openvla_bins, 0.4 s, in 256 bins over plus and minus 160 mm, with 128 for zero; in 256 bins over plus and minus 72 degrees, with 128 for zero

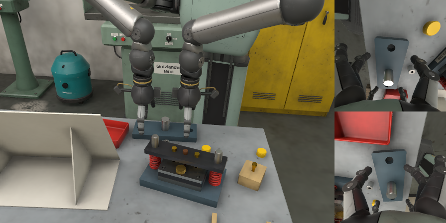R -82 33 1005, -2 84 54, 7 -53 84, 75, tips 0 -53 146, 23 96 134, 0 39 147, -23 98 133. L 67 39 996, -2 84 54, -7 53 -84, 95, tips 0 59 145, 23 -94 135, 0 -54 147, -23 -94 135. Base. Camera 610, 2 -85 -53

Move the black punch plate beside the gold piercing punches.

130 71 90 128 128 128 188 128 116 127 128 133 123 128 152 129 128 133 124 130 71 89 128 128 128 189 128 127 128 128 126 126 128 128 128 128 126 126 128 128 128
